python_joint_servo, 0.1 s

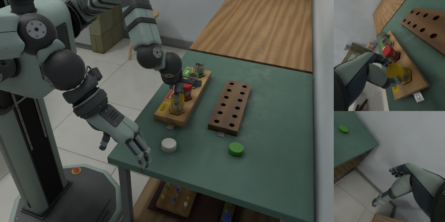R joints 152 51 46 117 62 -4 -29, 492 -265 231, 0 0 -100, 100 0 0, 81, tips 13 -10 103, 18 89 104, 3 90 105, -11 90 102. L joints 128 -12 32 92 70 -42 85, 465 158 90, 0 2 -100, 18 -98 -1, 39, tips 14 -13 105, 20 -65 105, 5 -65 105, -9 -36 47. Torso joints 668. Base. Camera 713 -635 667, -27 75 -61, 93 36 3
right.servo_j([2.655, 0.882, 0.803, 2.038, 1.077, -0.063, -0.505])
right.gripper.move(0.081)
right.move_thumb(0.013, -0.010, 0.103)
right.move_index(0.018, 0.089, 0.104)
right.move_middle(0.003, 0.090, 0.105)
right.move_ring(-0.011, 0.090, 0.102)
left.servo_j([2.236, -0.218, 0.552, 1.603, 1.218, -0.742, 1.489])
left.gripper.move(0.039)
left.move_thumb(0.014, -0.013, 0.105)
left.move_index(0.020, -0.065, 0.105)
left.move_middle(0.005, -0.065, 0.105)
left.move_ring(-0.009, -0.036, 0.047)
torso.move(0.668)
base.move(0.000, 0.000, 0.000)

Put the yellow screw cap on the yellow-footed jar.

right.servo_j([2.653, 0.879, 0.804, 2.035, 1.076, -0.064, -0.505])
left.servo_j([2.305, -0.164, 0.598, 1.806, 1.131, -0.477, 1.356])
left.gripper.move(0.024)
left.move_thumb(0.017, -0.047, 0.093)
left.move_index(0.018, -0.047, 0.101)
left.move_middle(0.005, -0.047, 0.099)
left.move_ring(-0.009, -0.037, 0.047)
